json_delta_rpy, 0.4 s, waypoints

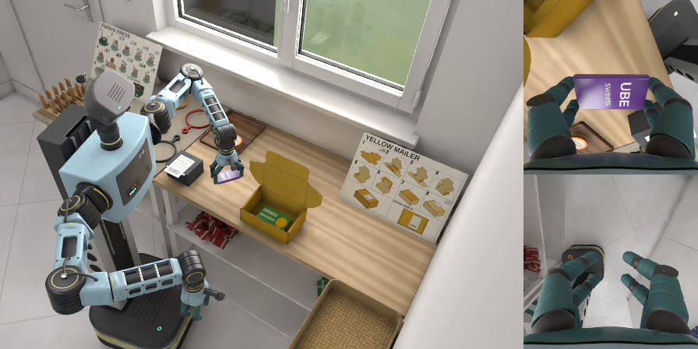R 455 -295 201, 0 0 -100, 1 -100 0, 32, tips 19 -24 131, 19 24 131, -19 23 131, -19 -24 131. L 305 320 115, 0 1 -100, -75 -66 0, 94, tips 19 56 131, 19 -55 131, -19 -54 131, -19 56 131. Base. Camera 820 -883 1492, -20 66 -72, 95 32 3

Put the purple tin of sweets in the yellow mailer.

{"right": {"position": {"x": 0.2, "y": -0.1, "z": -0.2}, "rotation": {"roll": 0.1, "pitch": 0.0, "yaw": 0.0}, "thumb": {"thumb_x": 0.0, "thumb_y": 0.1, "thumb_z": 0.0}, "index": {"index_x": 0.0, "index_y": 0.1, "index_z": 0.0}, "middle": {"middle_x": 0.0, "middle_y": 0.3, "middle_z": 0.0}, "ring": {"ring_x": 0.0, "ring_y": -0.5, "ring_z": 0.8}}, "left": {"position": {"x": 65.4, "y": -52.4, "z": -0.9}, "rotation": {"roll": -0.6, "pitch": 0.3, "yaw": -21.1}, "grip": 0.71, "thumb": {"thumb_x": 0.1, "thumb_y": -17.1, "thumb_z": 1.9}, "index": {"index_x": 0.0, "index_y": 28.5, "index_z": 0.6}, "middle": {"middle_x": 0.0, "middle_y": 27.6, "middle_z": 0.6}, "ring": {"ring_x": 0.0, "ring_y": -29.1, "ring_z": 1.6}}}
